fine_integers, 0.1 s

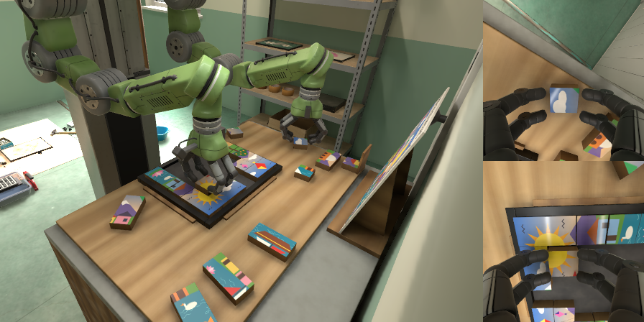R 477 -120 895, -1 0 -100, -100 1 1, 38, tips 18 -27 130, 18 27 130, -18 27 130, -18 -26 130. L 532 253 880, 0 0 -100, 87 50 0, 48, tips 18 32 131, 18 -32 130, -18 -32 130, -18 32 130. Base. Camera 858 -512 1323, -49 68 -55, 79 61 5
47732,-12026,89506,22066,-22286,-30,3772,1843,-2714,13028,1842,2657,13006,-1842,2665,13021,-1842,-2636,13005,53234,25317,88043,-15736,-27158,28,4772,1842,3210,13060,1842,-3162,13026,-1842,-3211,13019,-1842,3206,13001,0,0,0

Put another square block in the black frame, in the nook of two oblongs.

47914,-12206,88543,22072,-22284,-30,2281,1843,-2283,12832,1842,1905,12743,-1842,1909,12751,-1842,-1904,12753,53338,25346,87461,-15743,-27159,23,4782,1842,3119,13064,1842,-3128,13025,-1842,-3175,13018,-1842,3176,13000,12,0,0
